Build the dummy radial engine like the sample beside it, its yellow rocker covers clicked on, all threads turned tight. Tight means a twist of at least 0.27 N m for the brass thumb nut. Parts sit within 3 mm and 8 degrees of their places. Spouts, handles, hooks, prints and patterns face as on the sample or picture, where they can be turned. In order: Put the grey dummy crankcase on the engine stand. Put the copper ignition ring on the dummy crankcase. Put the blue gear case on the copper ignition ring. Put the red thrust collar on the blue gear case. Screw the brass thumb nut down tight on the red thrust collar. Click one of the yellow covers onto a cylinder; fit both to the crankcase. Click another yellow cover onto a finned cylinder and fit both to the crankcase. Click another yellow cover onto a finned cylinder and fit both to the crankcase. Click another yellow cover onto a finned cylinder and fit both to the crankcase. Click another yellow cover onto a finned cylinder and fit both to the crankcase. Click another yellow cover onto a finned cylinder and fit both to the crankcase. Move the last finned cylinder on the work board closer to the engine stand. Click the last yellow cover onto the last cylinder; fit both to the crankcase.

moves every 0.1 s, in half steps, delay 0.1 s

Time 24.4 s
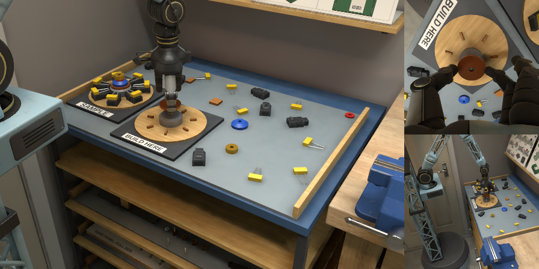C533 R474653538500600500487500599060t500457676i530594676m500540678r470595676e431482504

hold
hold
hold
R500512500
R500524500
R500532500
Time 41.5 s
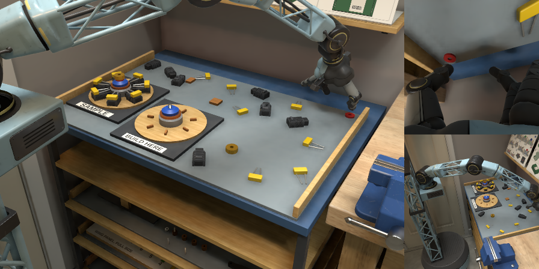C533 R609665564532589533442491581082t500446676i530625657m500551678r470619662e497553490

R500514500
R500508500
R497508499
hold
R498508501
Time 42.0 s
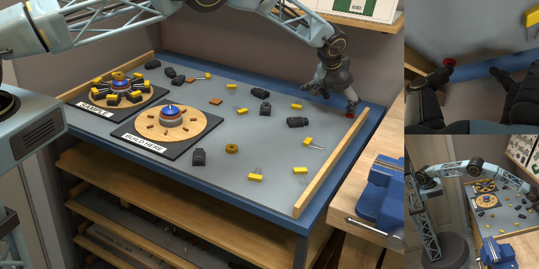C533 R609668564533588533442491581081t500447676i530625657m500551678r470619662e497553490

hold
hold
R496506498t500499501
R492504495
R487504489
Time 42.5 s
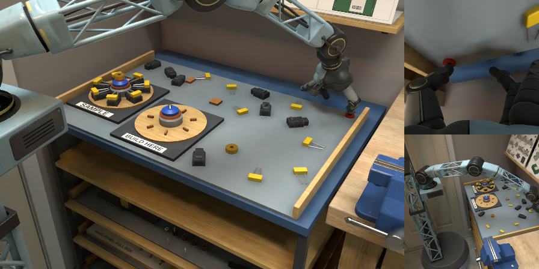C533 R609668563533588533442492581082t500447676i530625657m500551678r470619662e497553490

R479504484
R473506479
R469506474
R463506469
R460504468
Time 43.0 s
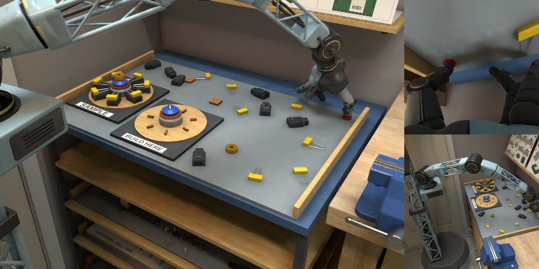C533 R604668559533588533441492581082t500446676i530625657m500551678r470619662e496543486

R457504467
R457504467
R458506464
R458506464
R459504466t500500499
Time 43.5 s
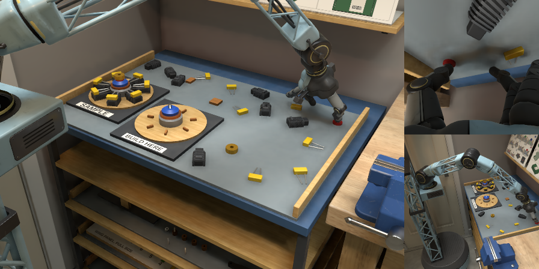C533 R594668550534588533441492581082t500446676i530625657m500551678r470619662e494533480

R461504470
R466504474
R471504478
R481504483
R487504489
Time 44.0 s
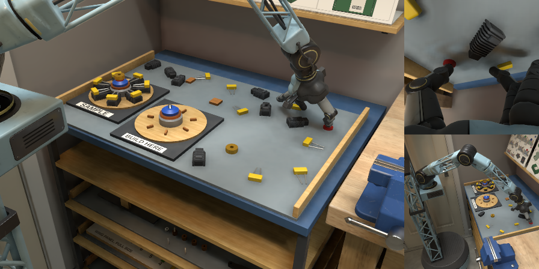C533 R586668544533588533441492581082t500446675i530625657m500551678r470619662e493526475

R492504495
Rt500500501
R497500499
R497494499t500502501m500498500
R498490501t500506499m500495500
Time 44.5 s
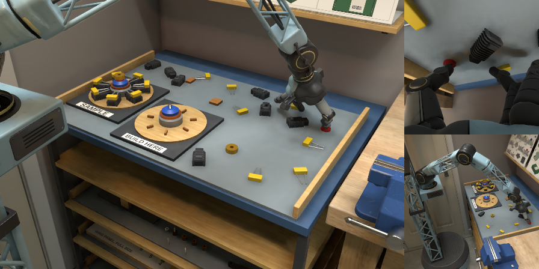C533 R584668542533588533442491581082t500446676i530625657m500551678r470619662e492525474

R501486502t500509493m500492494
R502486499498502504500t500511488m500489489
R504490495494504506500t500512484m500489485
R509496492490506511500t500511487m500490487
R514500485486508515500t500508495m500501501
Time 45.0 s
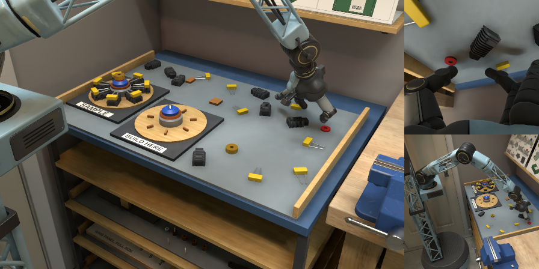C533 R585665542531590531443491582053t500461664i530625657m500537666r470619662e491524477

R521500481480512521500t500499504i500498502m500499502r500504497e492530558
R523500480478514525500t500494505i500500499m500499497r500506495e497544562
R521500481476514526500t500496499
R522502478476514526500t500501496m500498495
R522502478479512524500t500505495i500503497m500497498
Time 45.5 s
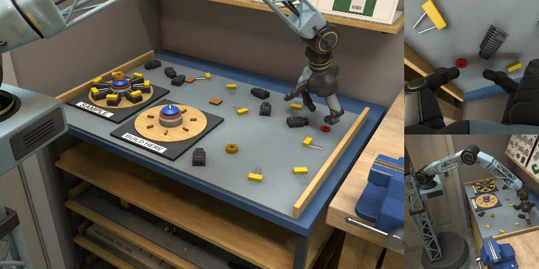C533 R589665536514598512454496589048t500462662i530621660m500533661r470624658e492536490

R519502482482510520500
R512502488488506514500m500498500
R506502494493504509500
Rt500497502m500499500
R501500497498500501500t500501501i500503497
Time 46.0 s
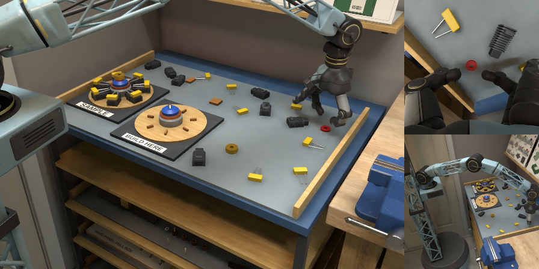C533 R592666533500600500460500592041t500466657i530620661m500531660r470624657e495549492

hold
hold
Ri500503497
Ri500506495
hold
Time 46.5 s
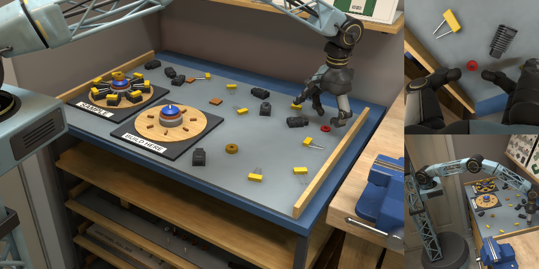C533 R593666532500600500460500591040t500467658i530618663m500530660r470624657e495549492

hold
R501516502
R502534503
R502548503
R504546502
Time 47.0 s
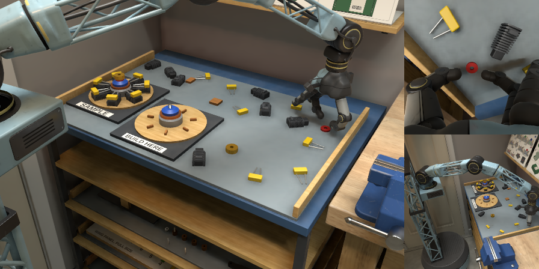C533 R593672533500600500460500591040t500467658i530624657m500530660r470624657e496554493

R503528501
R500512500
R500500500
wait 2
Rt500504500m500497501
Rt500505500m500495500
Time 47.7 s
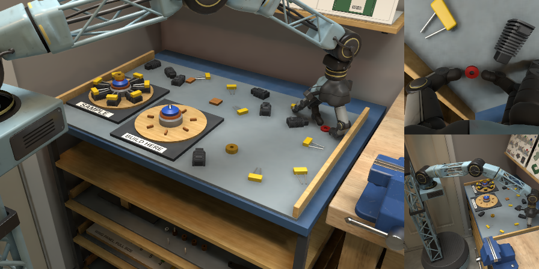C533 R593675533500600500460500591039t500468658i530624657m500530660r470624657e497557493

Rt500505500
Rt500504500m500495500
Rm500495500
Rt500503500m500495500
Rt500503499m500495500
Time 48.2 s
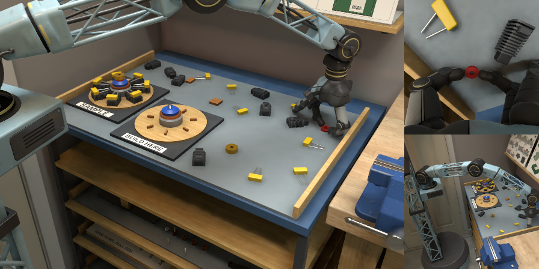C533 R593675533500600500460500591027t500472658i530624657m500522660r470624657e497557493

Rt500504499m500495500
Rt500504499m500495500
Rt500500499m500499499
Rt500501499i500497502m500496498r500497502
Ri500493506m500496497r500493506
R500496500t500503499i500492506m500495498r500492506
